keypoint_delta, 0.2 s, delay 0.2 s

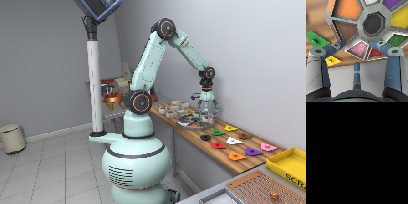R 295 442 1100, 1 100 0, 34 -1 94, 75, tips 0 -45 147, 39 23 146, -40 23 147. Camera 512, -3 29 96, 100 9 0

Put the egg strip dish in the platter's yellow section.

R480498558496500498506499503t500499500i500500500m500500500
